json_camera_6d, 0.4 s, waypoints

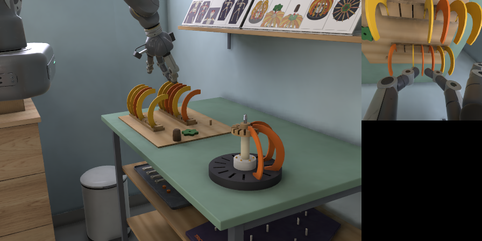R -37 -164 1402, 31 80 51, -49 -33 81, 12, tips 0 -18 176, 30 122 159, 0 17 178, -30 124 157. Base. Camera 414, -3 -96 -29
{"arm": {"position": [-0.037, -0.164, 1.402], "rotation": [-0.816, 0.500, -0.289, -0.487, -0.327, 0.809], "gripper": 0.012, "thumb": [0.000, -0.018, 0.176], "index": [0.030, 0.122, 0.159], "middle": [0.000, 0.017, 0.178], "ring": [-0.030, 0.124, 0.157]}, "base": [0.000, 0.000, 0.000]}

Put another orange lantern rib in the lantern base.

{"arm": {"position": [-0.032, -0.147, 1.417], "rotation": [-0.814, 0.503, -0.289, -0.491, -0.332, 0.806], "gripper": 0.012, "thumb": [0.000, -0.019, 0.176], "index": [0.030, 0.126, 0.156], "middle": [0.000, 0.016, 0.178], "ring": [-0.030, 0.123, 0.158]}, "base": [0.000, 0.000, 0.000]}
